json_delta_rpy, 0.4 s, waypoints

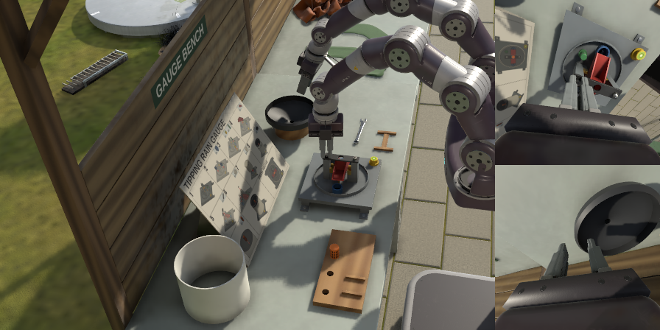R 617 -262 125, 33 -5 -94, 15 99 0, 39. L 477 65 125, 1 0 -100, -99 -17 -1, 9. Base. Camera 173 1443 1274, 29 -71 -64, -95 -29 -11

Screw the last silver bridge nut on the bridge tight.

{"right": {"position": {"x": 0.0, "y": 0.3, "z": 0.1}, "rotation": {"roll": -0.2, "pitch": 0.2, "yaw": 0.1}}, "left": {"position": {"x": -0.2, "y": 0.5, "z": 0.0}, "rotation": {"roll": 0.0, "pitch": 0.0, "yaw": -55.8}, "grip": 0.00}, "base": {"forward": 0.2, "left": -0.7, "turn_left": 0.0}}
